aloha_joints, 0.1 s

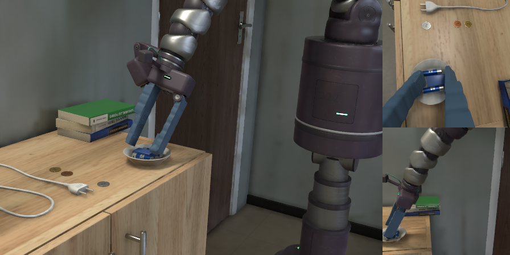R joints 49 23 -20 15 24 7 147, 728 -309 847, 46 -16 -87, 2 -98 20, 50. Torso joints 235. Camera 1605 309 1200, -84 -45 -28, -49 87 5
[0.851, 0.394, -0.343, 0.260, 0.418, 0.119, 2.572, 0.43, 0.235]

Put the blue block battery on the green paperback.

[0.843, 0.400, -0.338, 0.260, 0.401, 0.114, 2.581, 0.43, 0.235]
